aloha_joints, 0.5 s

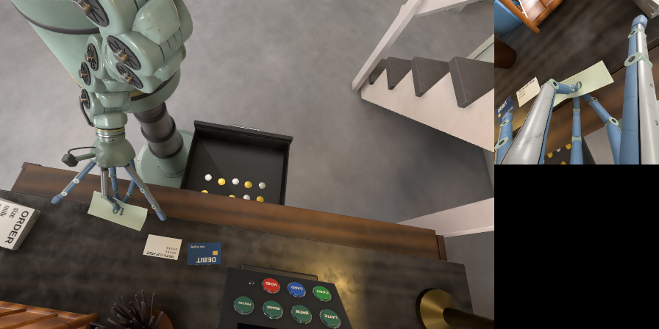R joints 22 31 -22 36 39 -26 -130, 329 -228 186, 45 -45 -77, -55 55 -64, 0, tips 0 -4 193, 133 -43 171, 4 5 194, -4 6 194, -136 -44 168. Torso joints 409. Camera 627 -88 866, -26 29 -92, 60 80 8
[0.386, 0.547, -0.378, 0.627, 0.682, -0.458, -2.267, 0.00, 0.000, -0.004, 0.193, 0.133, -0.043, 0.171, 0.004, 0.005, 0.194, -0.004, 0.006, 0.194, -0.136, -0.044, 0.168, 0.409]

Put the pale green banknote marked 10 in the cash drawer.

[0.457, 0.472, -0.168, 0.639, 0.306, -0.435, -2.617, 0.00, 0.000, 0.008, 0.189, 0.123, -0.040, 0.178, -0.002, -0.003, 0.189, 0.002, -0.003, 0.189, -0.117, -0.038, 0.181, 0.410]
